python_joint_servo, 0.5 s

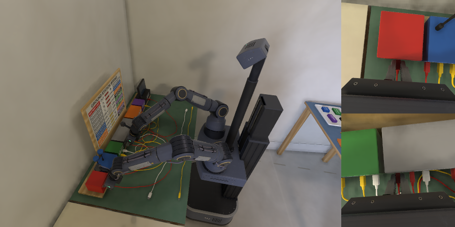R joints -28 71 16 53 -55 58 59, 634 126 49, 42 0 -91, 0 -100 -1, 11. L joints 23 42 3 70 -16 39 -16, 636 421 49, 42 -1 -91, 0 -100 1, 11. Torso joints 397. Base. Camera 251 860 988, 11 -76 -65, -98 -18 4
right.servo_j([-0.484, 1.233, 0.275, 0.922, -0.956, 1.006, 1.022])
right.gripper.move(0.011)
left.servo_j([0.399, 0.728, 0.060, 1.225, -0.283, 0.676, -0.272])
left.gripper.move(0.011)
torso.move(0.397)
base.move(0.000, 0.000, 0.000)

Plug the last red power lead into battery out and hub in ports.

right.servo_j([-0.484, 1.226, 0.272, 0.935, -0.961, 0.998, 1.031])
right.gripper.move(0.024)
left.servo_j([0.401, 0.725, 0.061, 1.232, -0.282, 0.669, -0.274])
left.gripper.move(0.023)
